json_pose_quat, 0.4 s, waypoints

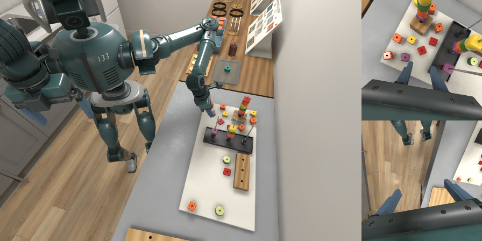R 416 -2 1292, 0 0 -100, 0 100 0, 110. L 232 487 974, 9 42 -90, 98 -20 0, 44. Base. Camera 742 250 1659, -57 9 -81, 18 98 -1
{"right": {"position": [0.416, -0.002, 1.292], "rotation": [0.000, 0.000, -1.000, 0.000], "gripper": 0.110}, "left": {"position": [0.232, 0.487, 0.974], "rotation": [0.137, -0.756, -0.617, -0.170], "gripper": 0.044}, "base": [0.000, 0.000, 0.000]}

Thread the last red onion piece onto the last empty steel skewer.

{"right": {"position": [0.417, -0.002, 1.292]}, "left": {"position": [0.177, 0.520, 0.921], "rotation": [0.131, -0.722, -0.665, -0.141]}}
